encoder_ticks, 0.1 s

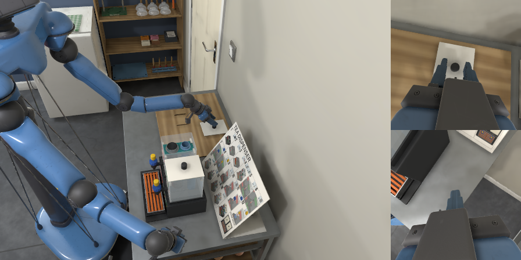R joints 23 44 48 35 -91 -87, 684 -332 81, 24 52 -82, 91 -42 0, 0. L joints 12 31 66 -7 -55 11, 747 375 66, 63 23 -74, 35 -94 0, 40. Torso joints 661. Base. Camera 785 -861 1194, -8 71 -70, 99 14 3
2308,2547,2598,2445,1018,1057,0,2180,2399,2797,1970,1420,2168,40,661,0,0,2048

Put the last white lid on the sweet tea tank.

2308,2547,2597,2445,1018,1056,0,2179,2400,2766,1966,1449,2174,40,661,0,0,2048
